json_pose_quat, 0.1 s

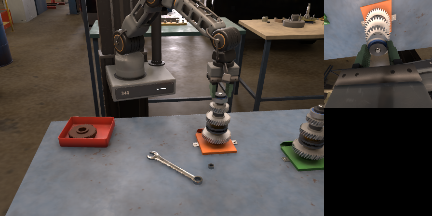R 548 232 219, 0 0 -100, -18 -98 0, 45. Base. Camera 1355 -216 636, -85 25 -47, 28 96 0
{"arm": {"position": [0.548, 0.232, 0.219], "rotation": [0.002, -0.996, 0.091, 0.002], "gripper": 0.045}, "base": [0.000, 0.000, 0.000]}

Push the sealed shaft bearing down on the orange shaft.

{"arm": {"position": [0.548, 0.232, 0.212]}}
